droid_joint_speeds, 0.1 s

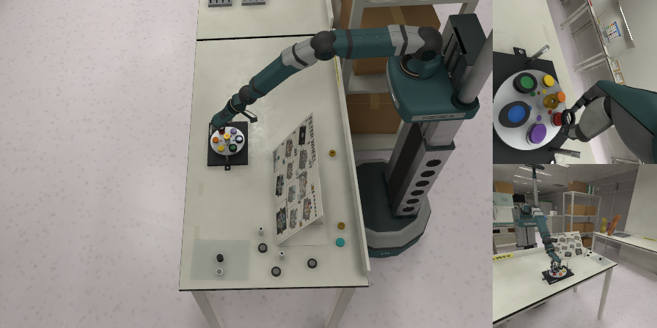R joints 1 80 56 2 -30, 798 -10 970, 13 -30 -94, 92 39 0, 18, tips 14 23 124, 15 69 126, 7 44 67. Torso joints 899. Base. Camera 649 1154 2565, 3 -52 -85, -100 4 -6

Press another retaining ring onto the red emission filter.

[0.00, 0.12, -0.13, 0.00, 0.00, 0.97, 0.000, 0.000, 0.000, 0.000, 0.000, 0.000, 0.000, 0.000, 0.000, -0.001, 0.000, 0.000, 0.00]
